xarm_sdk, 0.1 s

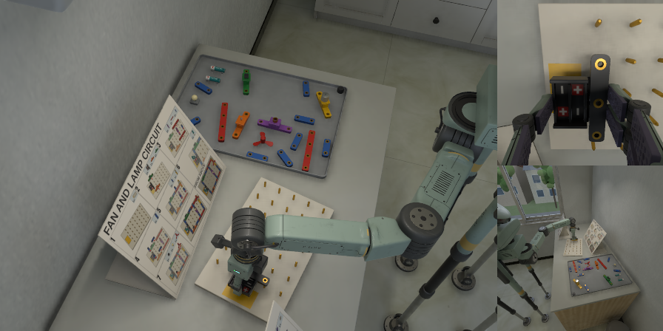R 665 466 68, 0 0 -100, -21 -98 0, 61. Base. Camera 554 939 1227, 14 -56 -82, -96 -28 3
arm.set_servo_cartesian([664.9, 466.2, 68.5, 180.0, -0.1, -11.9])
arm.set_gripper_position(435)
base.move(0.0, 0.0, 0.0)

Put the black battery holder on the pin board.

arm.set_servo_cartesian([664.9, 466.1, 64.0, 180.0, -0.1, -11.9])
arm.set_gripper_position(375)
